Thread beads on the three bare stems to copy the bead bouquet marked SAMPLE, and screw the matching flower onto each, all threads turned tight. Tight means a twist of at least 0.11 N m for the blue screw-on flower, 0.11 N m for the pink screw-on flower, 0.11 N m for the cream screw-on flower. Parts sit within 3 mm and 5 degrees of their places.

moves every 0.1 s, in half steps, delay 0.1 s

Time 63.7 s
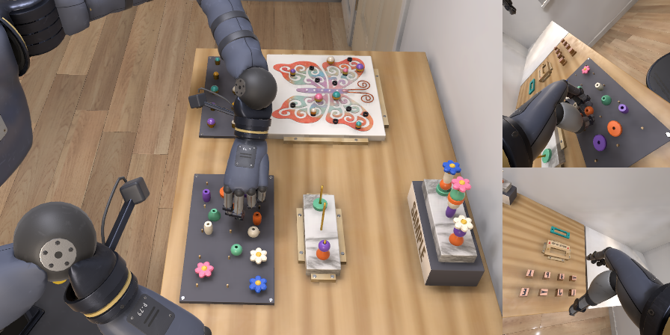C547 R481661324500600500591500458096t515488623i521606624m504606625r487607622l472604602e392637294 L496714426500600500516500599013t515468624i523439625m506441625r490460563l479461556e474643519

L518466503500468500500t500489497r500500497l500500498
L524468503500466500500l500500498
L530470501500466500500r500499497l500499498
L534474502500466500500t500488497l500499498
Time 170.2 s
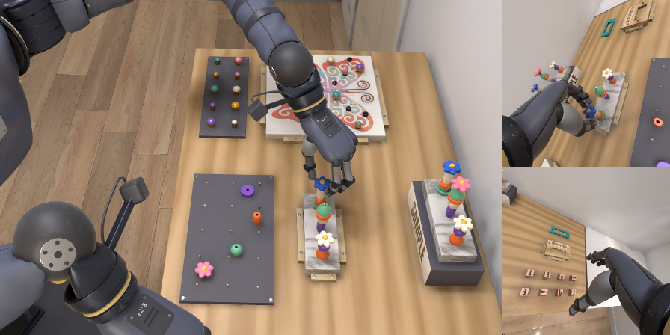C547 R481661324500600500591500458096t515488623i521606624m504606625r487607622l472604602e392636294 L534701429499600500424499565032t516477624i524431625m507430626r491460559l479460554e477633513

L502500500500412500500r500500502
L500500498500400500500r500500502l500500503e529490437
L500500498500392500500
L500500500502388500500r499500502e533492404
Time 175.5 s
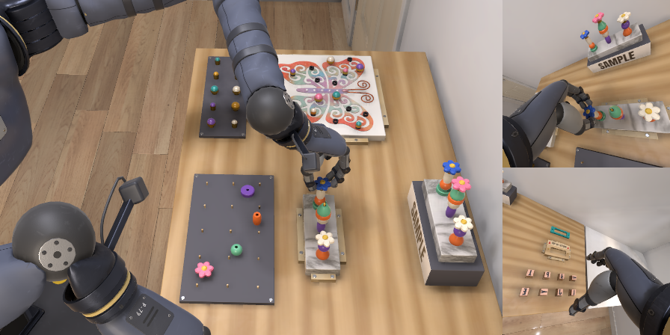C547 R481661324500600500591500458096t515488623i521606624m504606625r487607622l472604602e392636294 L534701428500600500405500468024t515474624i524435625m506434625r490460561l479460555e485633495

L500500502498610500500t501486496i499506498r500499497l500499498e466502576
L500500502498598500500l500499498
L500500502498582500500r500499498l500499498e482504535
L500500500498574500500i499507498r500499498
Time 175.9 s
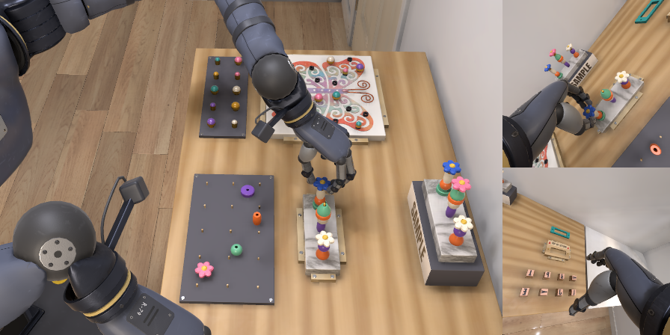C547 R481661324500600500591500458096t515488623i521606624m504606625r487607622l472604602e392636294 L534701428500600501411499545024t515473624i524435625m506434625r490459558l479460553e479633510

L502500500500568500500t500493499i499504499m500504499r500499500
L502500500500562500500t501500500i500500501m500501500r500500501l500500501
L502498500498532500500t500501500i500498500m500498500
L502500500498482500500t500502500i500497500m500497500
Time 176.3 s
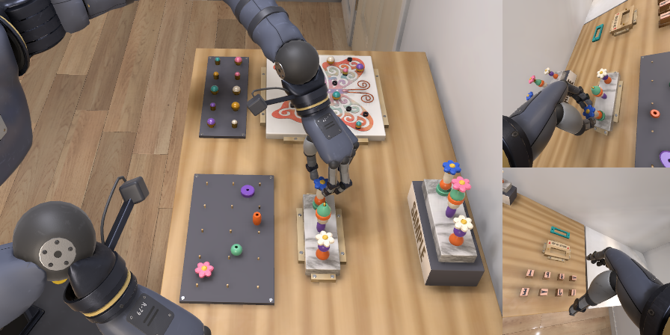C547 R481661324500600500591500458096t515488623i521606624m504606625r487607622l472604602e392636294 L534701428500600501443499582025t515474624i524434625m506433625r490458557l478459552e478635513

L500500500500446500500t499503500i500496500m500496500
L498500500500432500500i500496500e502496496
L498500500500428500500t500503500i500497500m500498500r500501502l500500501
L500500500500418500500i500498500l501501504
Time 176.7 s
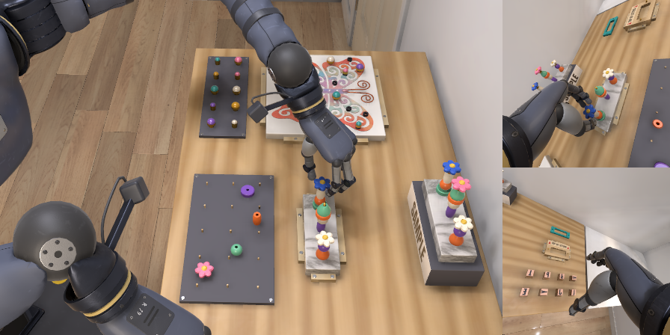C547 R481661324500600500591500458096t515488623i521606624m504606625r487607622l472604602e392636294 L534701428499600500423500563032t515477624i524430626m506430625r490459558l478459553e477634513

L502498498500406498500t500501500m500499500r500501506l500501503
L502500498502394498500l500500503
L500500498502388500500l500500503e536492412
L500498498502386500500r500500502l500500502
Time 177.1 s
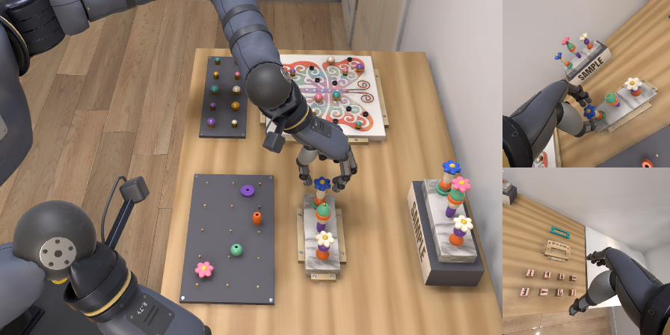C547 R481661324500600500591500458096t515488623i521606624m504606625r487607622l472604602e392636294 L534701429500600499400500502035t515479624i524428626m506428625r491460563l478460556e482634504

L500500500502386500500r500500502
L498502500502394502500t500494500i500506500m500504500l501501502e521508405
L498500500500412502500
L498500500500438502500i500506500m500504500
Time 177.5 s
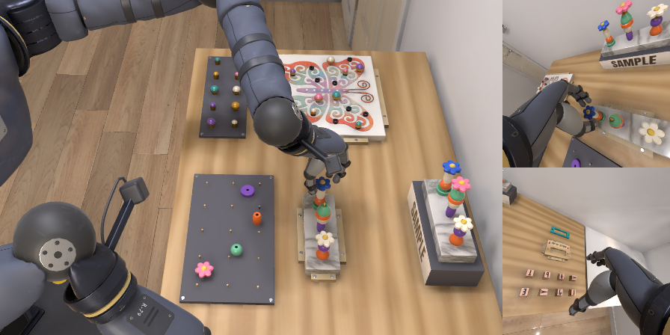C547 R481662324500600500591500458096t515488623i521606624m504606625r487607622l472604602e392636294 L534701428501600499429500429034t515478624i524429626m506429625r490460565l478460558e488635484

L498500500502470502500t500501500i500506500m500504501
Lt500501500i500501500m500504501
Lm500502500
L498502500500500500500t501493499i499504499m500501499l500500499
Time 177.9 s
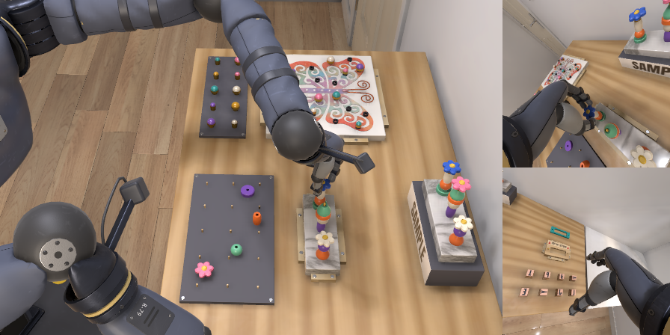C547 R481661324500600500591500458096t515488623i521606624m504606625r487607622l472604602e392636294 L534701428500600500452500412027t515476625i525435626m506433626r491460566l479461560e489636477

Lt501487497i499507498m500503498r500500497l500500498
Lm500504498l501500497
L500500500500512500500i499507498m500505498
L500500500500538500500r500500497l501500497
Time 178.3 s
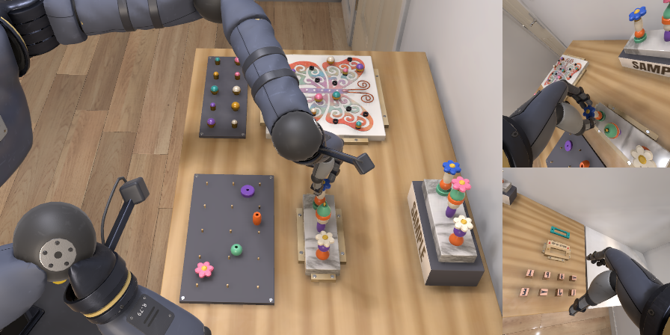C547 R481661324500600500591500458096t515488623i521606624m504606625r487607622l472604602e392636294 L534701428500600500452500413024t515474624i524435626m507434625r491460563l479461557e489636477

L500500500500566500500i498508498e491482555
L500500502498592500500r500500497l500500498
L500500502498608500500t501488497m499505498r499500497l500500498
L498500500500612500500t501486497i499508498m499506498l500500498e471496598
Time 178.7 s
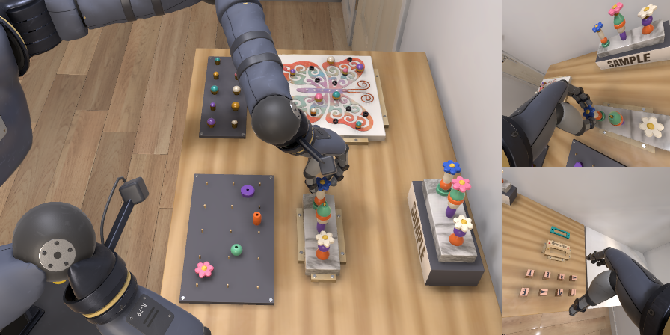C547 R481661324500600500591500458096t515488623i521606624m504606625r487607622l472604602e392636294 L534701428500600500413500450024t515474624i524436626m507434625r491460560l479461555e487634488

L498500500500612500500t501485496r500499497l500499498
L498500502500610500500r500499498
L500500502498604500500i499509497l500499499e469500564
L500500502498590500500
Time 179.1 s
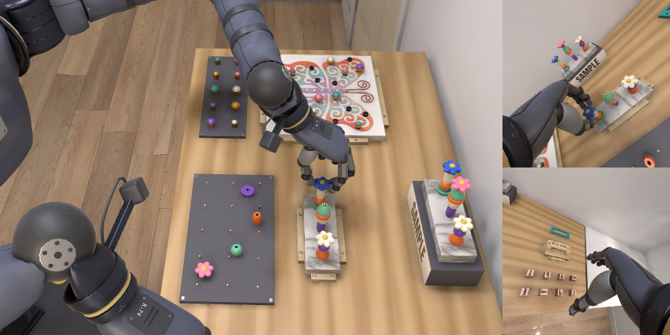C547 R481661324500600500591500458096t515488623i521606624m504606625r487607622l472604602e392636294 L534701428500600501404500528024t515473624i524435626m506434625r490460558l479460552e481635507

L500500502498578500500r500499499l500499499
L502500502500572500500t500489498i498507499m500505499
L502498502500564500500t500496500i499502500m500502500
L502498502498550500500t500501500i500499500m500499500r500501501l500501501
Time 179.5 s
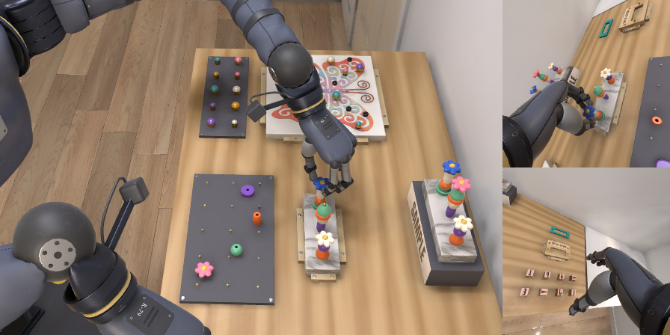C547 R481661324500600500591500458096t515488623i521606624m504606625r487607622l472604602e392636294 L534701428500600501435500576024t515474624i524435626m506434625r490459557l478459551e477635513

L502500502498506502500t500502500i500498500m500498500e500498500
L502500502498460502500t500503499i500497499m500496499
L500500500500436500500t500504500i500496500m500496500
L498500498500428500500i500494500m500496500r500500502l501501503
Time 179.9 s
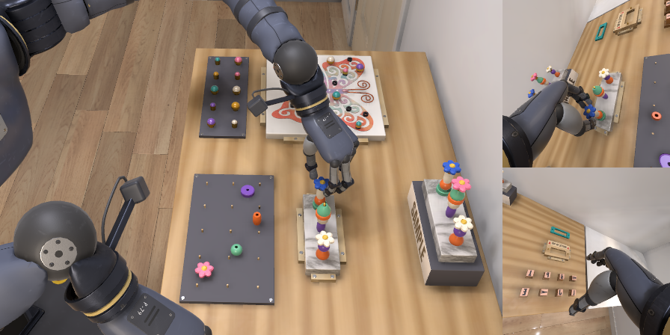C547 R481661324500600500591500458096t515488623i521606624m504606625r487607622l472604602e392636294 L534701429500600500431500573030t515476624i524433625m506431625r491460558l478460552e477635513

L500498498500424500500t500502500r500499505l501501504
L502500500500414500500i499498500l500500503
L502500500500400500500r500501503l500500502
L500500498500390500500r499500502l500500502e534492420
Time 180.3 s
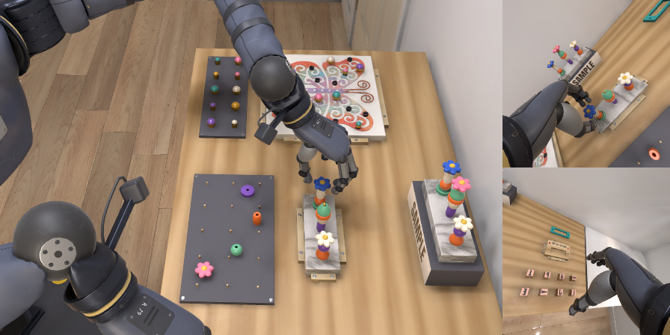C547 R481661324500600500591500458096t515488623i521606624m504606625r487607622l472604602e392636294 L534701429500600500402500522036t515479624i524427626m506428625r491459562l479461556e479633509

L502498498502386500500m501500500r499500502l501501502
L500500498502386500500r500500502l500500502e531496398
L498502498502388500500t500498500i500504500m500502500r500500502l500500502
L498500500502402502500t500496500i500506500m500505500r500500502
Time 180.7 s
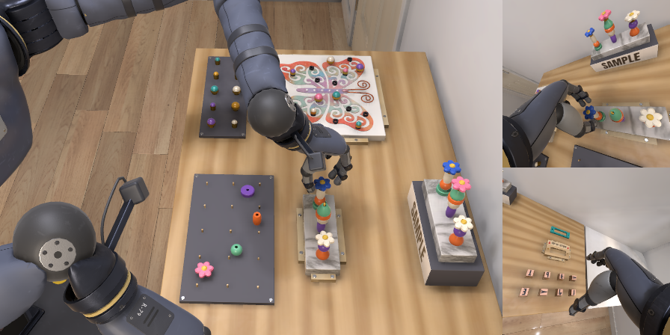C547 R481661324500600500591500458096t515488623i521606624m504606625r487607622l472604602e392636294 L534701428501600499417500444036t515479624i524428626m507428625r490460565l479461558e486632491

L498500500502424502500t500496500i500506500
L498500500500454502500t500496500i500506499m500505500
Lt500501500i500506500m500505500
Li500501500m500505500
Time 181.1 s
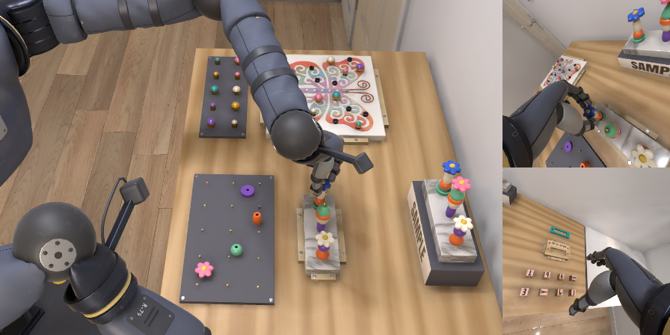C547 R481662324500600500591500458096t515488623i521606624m504606625r487607622l472604602e392636294 L534701428500600500452500412027t515475624i524434626m506433625r490460566l478461560e488635478

Lt501496499i499502499m500501499
L498500498500502500500t501490498i499504498m500503498r500500497l501500498
L498500498500524500500t501487497i499506498m500504497e497488516
L500500500500552500500t500491498m500505498r500500497l501499497
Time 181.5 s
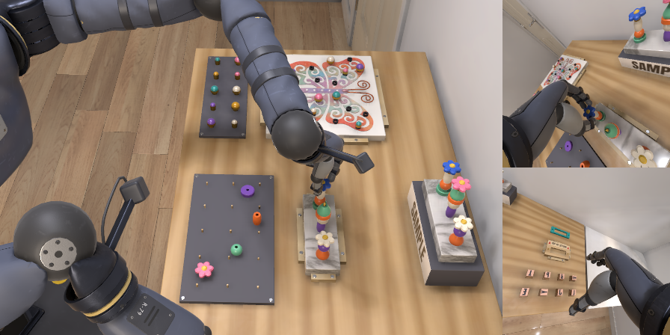C547 R481662324500600500591500458096t515488623i521606624m504606625r487607622l472604602e392636294 L534701428500600500450500413025t515474624i524435625m506434625r490460565l479461559e489635477

L500500500500580500500t500493499r500500497l501500497
L500498500500602500500r500500497e482490585
L500500500500612500500t500492499r500500497l500500498
L498500500500612500500t500489498r500500497l500500498e469496596
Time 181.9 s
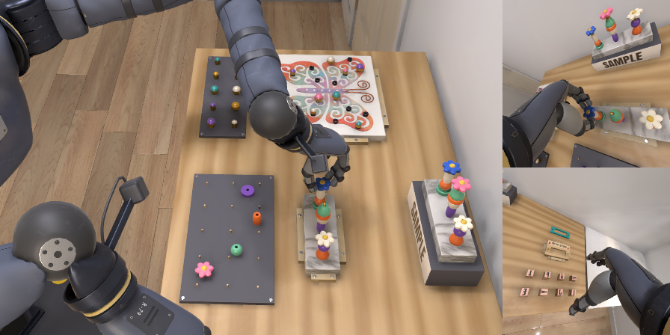C547 R481661324500600500591500458096t515488623i521606624m504606625r487607622l472604602e392636294 L534701428500600500409500459025t515475624i524435625m507435625r490460561l479461555e486633490

L498500500498612500500t501488497i499507498m499505498l500500498
L498500500498610500500t501487497m499506498r500499497l500499498e466502576
L500500502498598500500l500499498
L500500502500582500500m500506498
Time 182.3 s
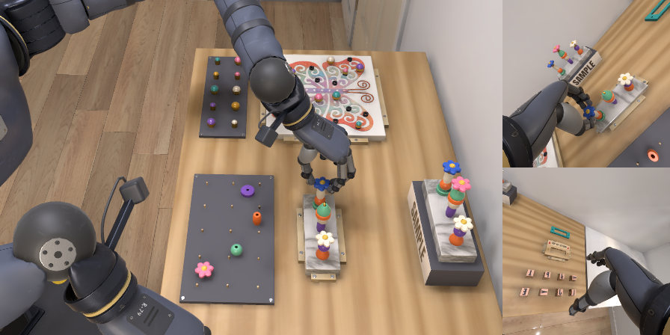C547 R481661324500600500591500458096t515488623i521606624m504606625r487607622l472604602e392636294 L534701428500600501407500538024t515474624i524435625m506435625r490460558l479460553e480633508

L500500502500572500500t500488497r500499499l500499499e489504521
L500500502498566500500t500494499i499504499m500503499
L502500502498562500500t500501500i500501500m500501500r500500501l500500501
L502500500498532500500t500502500i500498500m500498500r500501501
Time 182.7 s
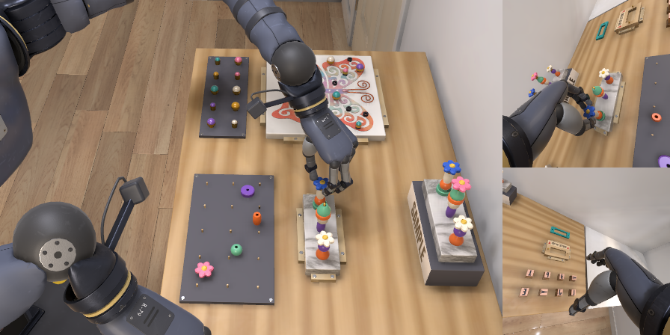C547 R481661324500600500591500458096t515488623i521606624m504606625r487607622l472604602e392636294 L534701428500600500439500579024t516474624i524435625m506435625r490459557l478459552e477634513

L502500500498482500500t499503500i500497500m500497500
L498500500500444502500t499503500i500496500m500495500
L498500500500430502500t500503500i500497500e504500494
L500500500500428500500t500501500i500496500m500497500r500500501l500501501
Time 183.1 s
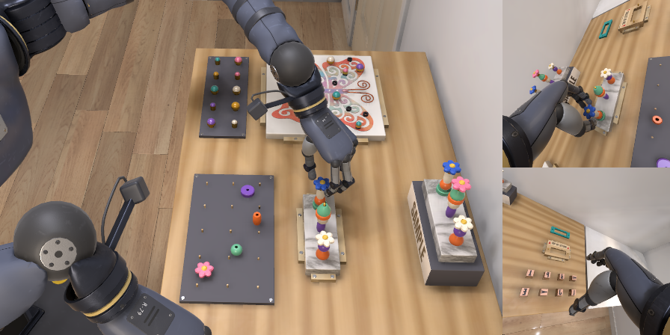C547 R481661324500600500591500458096t515488623i521606624m504606625r487607622l472604602e392636294 L534701428500600500427500568031t515478624i524431625m506431625r490460558l478459553e477634513

L502500500500420500500m500498500r500500503l501502503
L502498498500406500500r500501504
L500500498502394500500l501500505
L500500498502388500500t500501500m501499500r500500502e536492412
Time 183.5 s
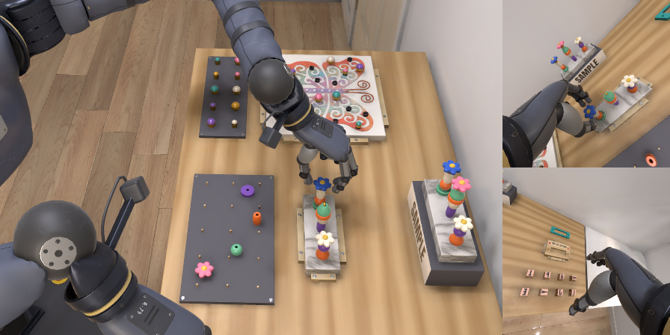C547 R481661324500600500591500458096t515488623i521606624m504606625r487607622l472604602e392636294 L534701429499600499401499512035t515478624i524428625m506428625r491460561l479461555e480634508

L500498498502386500500r500500502
L500500500502386500500r500500502l500500502e529500396
L498502500502394502500t500495500i500505500m500505500r500499503
L498500500502412502500m500505500
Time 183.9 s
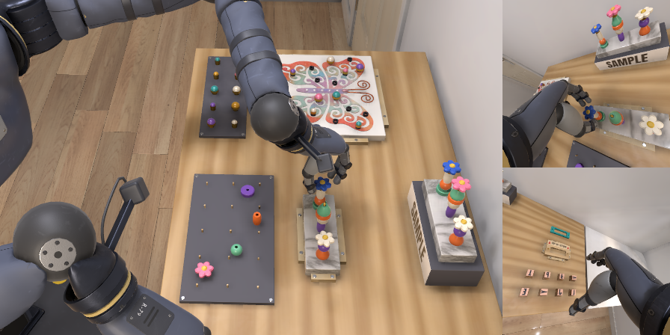C547 R481662324500600500591500458096t515488623i521606624m504606625r487607622l472604602e392636294 L534701428501600499423500436036t515479624i524428625m507428625r491461564l479461559e487634489

L498500500502438502500i500505500
L498500500502470500500t500496500i500505500m500505500
Lt500501500i500505500m500505500
Lt500501500i500501500m499500500
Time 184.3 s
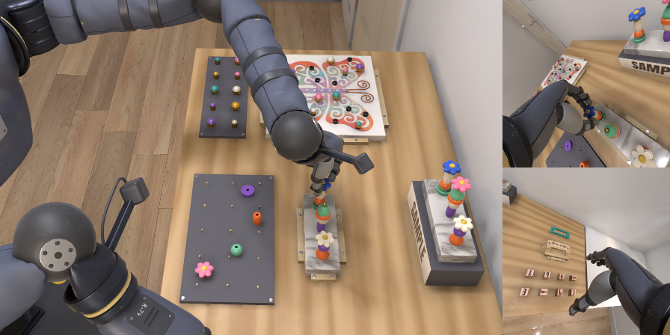C547 R481661324500600500591500458096t515488623i521606624m504606625r487607622l472604602e392636294 L534701428501600500452500412026t515474624i524434626m507433625r491459566l479461560e489637478

L500500500500500502500t500494499i499502499m500501499l500500499
Lt501487497i499504498m500503498r499500497l500500497
Lt501488497m500504498l501500497
L498500500500510500500t501490498i499505499m500505499
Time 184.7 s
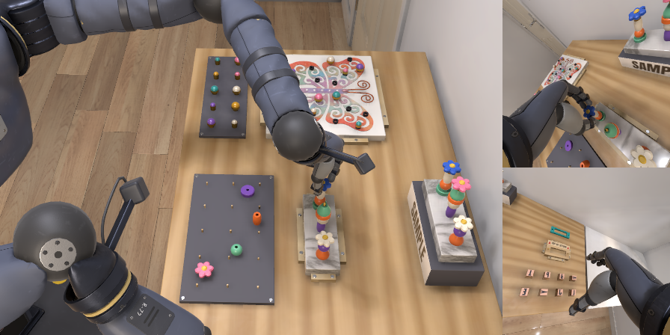C547 R481661324500600500591500458096t515488623i521606624m504606625r487607622l472604602e392636294 L534701428500600500452500412024t515473624i524435625m506434625r490459564l479461558e489637477

L500500502500538500500i499506499r500500497l501499498e495486530
L500498502498568500500l501500498
L500500502498592500500m500505498r500500497l500500498
L500500500500606500500t501488497r500500497l500500498e476488593
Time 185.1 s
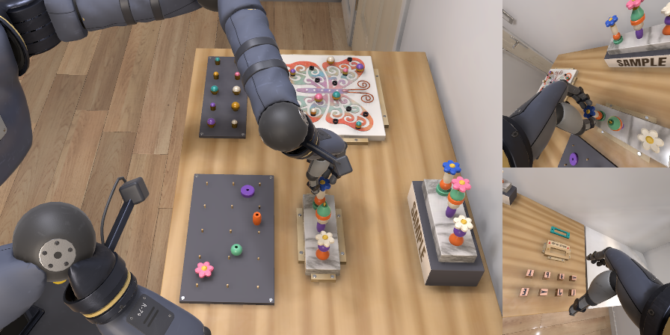C547 R481661324500600500591500458096t515488623i521606624m504606625r487607622l472604602e392636294 L534701428500600500425500434024t515473624i524435625m506434625r490460561l479460555e488635483

L500500500500612500500t501487497i499506498m500505498l500500498
L500500500500612500500t500485496i499507498m500505498r500499497l500499498
L500500500498612500500l500499498e464506586
L500500502498606500500e467500568
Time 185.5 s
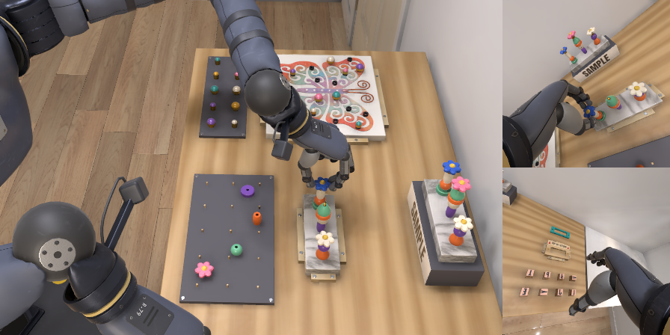C547 R481661324500600500591500458096t515488623i521606624m504606625r487607622l472604602e392636294 L534701428499600501400499509023t515473624i524435625m506434625r490459558l478460553e483634502

L500500502498590500500t501486496r500499499l500499499
L500500500498576500500e485502527
L500500500498570500500t500490498i499505499m500505499
L502500500498566500500t500497500i500502500m500502500
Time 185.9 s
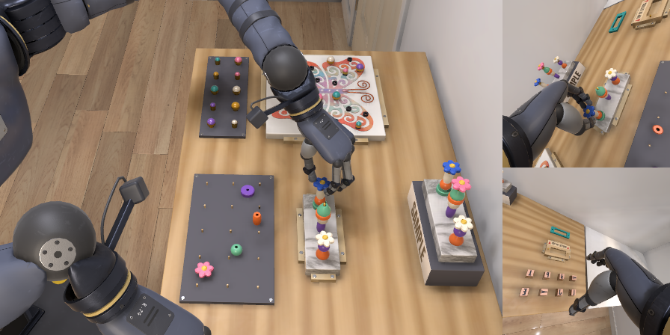C547 R481661324500600500591500458096t515488623i521606624m504606625r487607622l472604602e392636294 L534701428500600501426499567023t515473624i524435625m506434625r490458557l478459551e478634512

L502500500498552500500t500501500i500499500m500499500r500501500l500501500
L502500500500508500500t500502500i500498500m500498500
L500502502500462500500t500502500i500496500m500496500
L498502500500436500500t500504500i500496500m500495500
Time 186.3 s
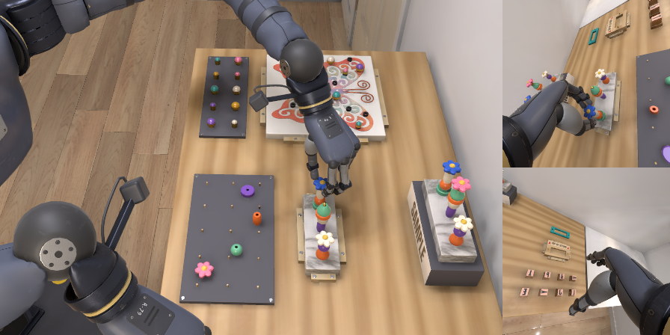C547 R481661324500600500591500458096t515488623i521606624m504606625r487607622l472604602e392636294 L534701428500600500441500580028t515476625i524433626m506433625r490459557l478459552e478637513

L498500500500428500500i500495500r500500502l501501503
L500498498500424498500t500502500r500501506
L502498498502412498500m500499500r500500505l501501506
L502500498502400500500r500500503e529488439
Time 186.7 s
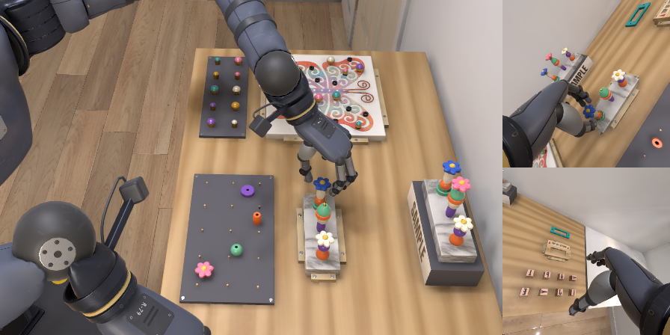C547 R481661324500600500591500458096t515488623i521606624m504606625r487607622l472604602e392636294 L534701429500600500408500539035t515479625i524428626m506428625r490460560l479461554e478634511

L500500498500392500500r500500502
L502498500500386500500r500500502l500500502e534490406
L500500500502384500500l500500502
L500500500502386500500t500497500i499504500m500502500r500500503
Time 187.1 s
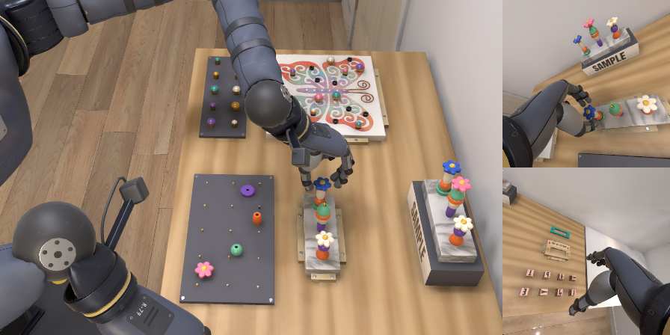C547 R481661324500600500591500458096t515488623i521606624m504606625r487607622l472604602e392636294 L534701428500600499408500461036t515479625i524428626m506428625r490460564l479461558e484632496

L498500498502404502500t500494500i499506500m500505500
L496500498502426502500i500506500e511510433
L496500500502456502500t500495500i500506500m500505500
L498500502500482502500t500500499i500506500m500502500
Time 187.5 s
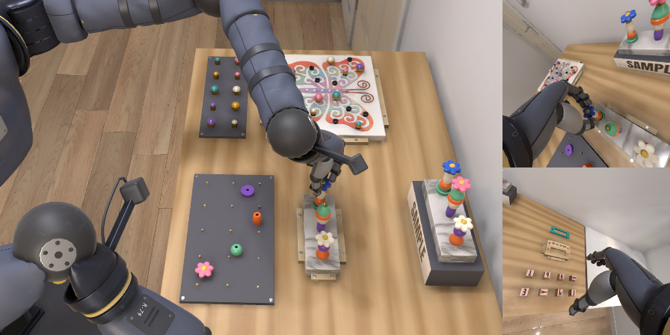C547 R481661324500600500591500458096t515488623i521606624m504606625r487607622l472604602e392636294 L534701428501600500449500414027t515474625i524433626m506432625r490460566l479461560e488635479

L500500500500496500500t500498499i500502499
Lt501492498i499504498m500503498r500500499l500500499
Lt501487497i499504498m500504498r500500497l501500497
L498500500500502502500t501488498
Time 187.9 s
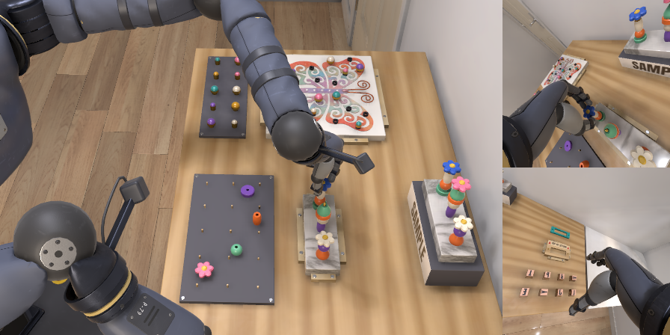C547 R481661324500600500591500458096t515488623i521606624m504606625r487607622l472604602e392636294 L534701428500600500452500412025t515474624i524435625m506433625r490460566l479461559e488635477

L498500500500524500500i499505499r500500497
L500500502500552500500i499506499r500500497l501500497
L500500502500580500500m500505499e487484569
L500500502500602500500t501489497r500500497
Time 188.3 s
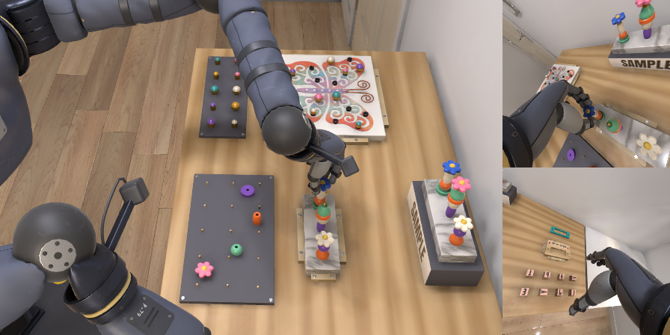C547 R481661324500600500591500458096t515488623i521606624m504606625r487607622l472604602e392636294 L534701428500600500432500427024t515473624i524435626m507433625r491460562l479461556e488634481

L500500502500612500500t501487496i499507498r500500497l500500498e473490599
L500500502500614500500t501485496m499506498l500500498
L500500502500612500500r499499497
L500500500498610500500t501486496l500499499e466506578
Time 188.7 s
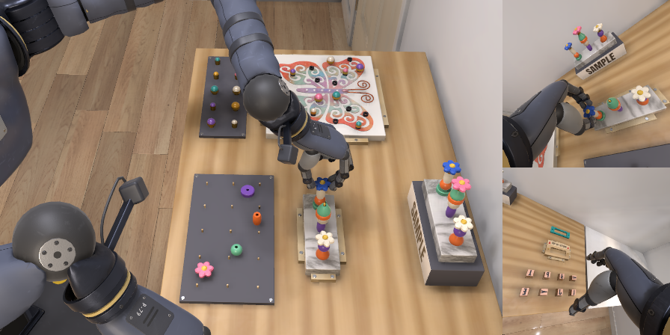C547 R481661324500600500591500458096t515488623i521606624m504606625r487607622l472604602e392636294 L534701428500600501400500499023t515473624i524435625m506434625r491460559l479461553e483632500

L500500502498598500500e473496553
L500500502498582500500
L502500500498572500500i499508498r500498499l500499499
L502500500498568500500t500493498i499504499m500503499r500499499
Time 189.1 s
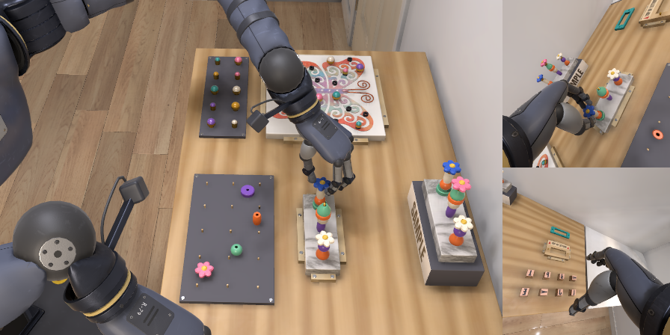C547 R481661324500600500591500458096t515488623i521606624m504606625r487607622l472604602e392636294 L534701428500600501421499561023t516472624i524435625m506434625r490459557l479460552e478633512

L502500502498562500500t500499500i500501500m500501500r500501500l500501500
L502500500t500501500i500498500m500498500r500501501l500501501
L502500500500486500500t500502500i500497500m500497500
L500500500500450500500t499503500i500496500m500496500
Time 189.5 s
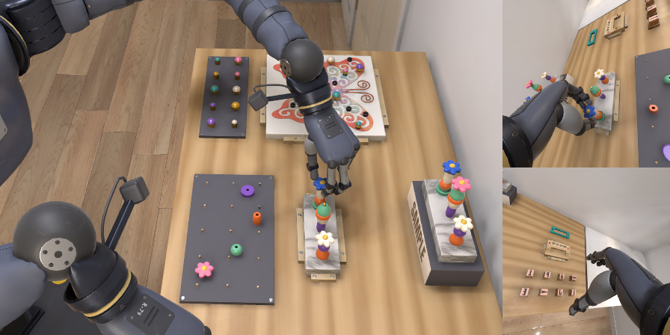C547 R481661324500600500591500458096t515488623i521606624m504606625r487607622l472604602e392636294 L534701428500600500444500583026t516475624i524434626m506433625r490460557l478460552e477636513

L498500500500432500500t499504500i500494500m500496500r500500502l501500501e502496496
L500500500500428500500i500496500r500502503l501501504
L502500498500420500500m501498500r500500506l501501503
L502498498500408500500r500500504
